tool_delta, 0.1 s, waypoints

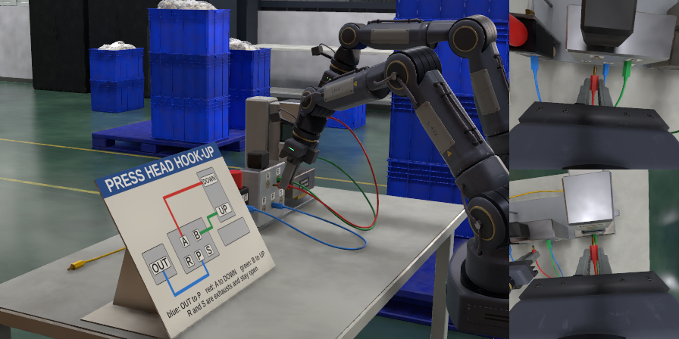R 188 298 2086, -33 93 17, 47 0 88, 14. L 82 444 1883, -33 93 17, 46 0 89, 14. Camera 569, 0 21 98, 100 -1 0

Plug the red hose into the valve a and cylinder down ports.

R514500505500500499486 L515500506501500498486
